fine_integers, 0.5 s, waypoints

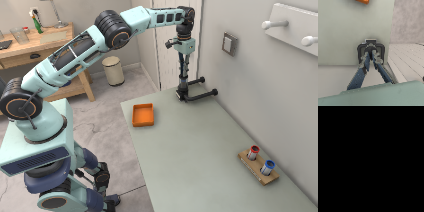R 685 161 174, 0 -1 -100, -24 97 0, 11. Base. Camera 304 -581 697, 21 71 -67, 93 -36 -8
68526,16111,17371,3790,-31174,80,1098,0,0,0

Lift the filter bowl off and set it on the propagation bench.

68558,16122,17421,-5626,-30873,-6,5420,-4,-1,-1
